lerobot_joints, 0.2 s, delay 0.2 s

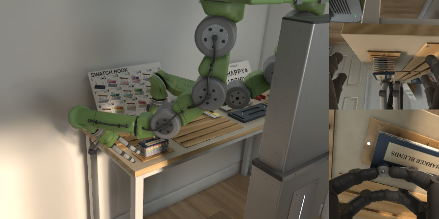R joints -43 16 22 62 138 119 71, 452 141 51, 6 2 -100, -36 93 0, 12, tips 18 -15 130, 18 14 131, -18 5 129, -18 -5 129. L joints 42 1 34 56 144 163 -104, 409 311 60, 2 -71 -70, 100 3 0, 126, tips 18 72 147, 18 -72 147, -18 -71 147, -18 71 147. Torso joints 773. Base. Camera -591 863 711, 74 -55 -39, -58 -82 4
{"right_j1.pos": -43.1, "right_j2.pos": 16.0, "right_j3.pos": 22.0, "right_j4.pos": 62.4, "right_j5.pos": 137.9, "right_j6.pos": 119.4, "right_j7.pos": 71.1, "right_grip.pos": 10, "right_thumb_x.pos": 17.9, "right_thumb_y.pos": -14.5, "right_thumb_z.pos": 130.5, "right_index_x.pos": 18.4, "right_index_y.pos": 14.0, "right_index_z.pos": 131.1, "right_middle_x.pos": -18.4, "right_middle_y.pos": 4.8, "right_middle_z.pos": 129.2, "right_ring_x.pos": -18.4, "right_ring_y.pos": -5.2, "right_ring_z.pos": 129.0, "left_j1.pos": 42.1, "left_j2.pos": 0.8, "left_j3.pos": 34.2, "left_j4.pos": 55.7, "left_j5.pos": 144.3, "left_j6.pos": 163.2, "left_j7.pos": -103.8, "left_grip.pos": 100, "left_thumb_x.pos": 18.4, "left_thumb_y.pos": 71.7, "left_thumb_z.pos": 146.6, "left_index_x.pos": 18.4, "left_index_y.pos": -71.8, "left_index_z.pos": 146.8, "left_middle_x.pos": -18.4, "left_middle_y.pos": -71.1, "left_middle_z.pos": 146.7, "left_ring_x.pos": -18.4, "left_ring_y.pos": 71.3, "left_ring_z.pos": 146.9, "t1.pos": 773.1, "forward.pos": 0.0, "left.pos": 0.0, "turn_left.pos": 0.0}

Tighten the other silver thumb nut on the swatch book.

{"right_j1.pos": -43.2, "right_j2.pos": 15.8, "right_j3.pos": 22.0, "right_j4.pos": 62.6, "right_j5.pos": 137.9, "right_j6.pos": 119.1, "right_j7.pos": 71.0, "right_grip.pos": 11, "right_thumb_x.pos": 17.9, "right_thumb_y.pos": -15.6, "right_thumb_z.pos": 130.5, "right_index_x.pos": 18.4, "right_index_y.pos": 14.8, "right_index_z.pos": 131.1, "right_middle_x.pos": -18.4, "right_middle_y.pos": 6.0, "right_middle_z.pos": 129.7, "right_ring_x.pos": -18.4, "right_ring_y.pos": -6.3, "right_ring_z.pos": 129.3, "left_j1.pos": 42.1, "left_j2.pos": 0.8, "left_j3.pos": 34.3, "left_j4.pos": 55.7, "left_j5.pos": 144.3, "left_j6.pos": 163.2, "left_j7.pos": -103.8, "left_grip.pos": 100, "left_thumb_x.pos": 18.4, "left_thumb_y.pos": 71.7, "left_thumb_z.pos": 146.7, "left_index_x.pos": 18.4, "left_index_y.pos": -71.7, "left_index_z.pos": 146.9, "left_middle_x.pos": -18.4, "left_middle_y.pos": -70.8, "left_middle_z.pos": 146.8, "left_ring_x.pos": -18.4, "left_ring_y.pos": 71.2, "left_ring_z.pos": 147.0, "t1.pos": 773.0, "forward.pos": 0.0, "left.pos": 0.0, "turn_left.pos": 0.0}
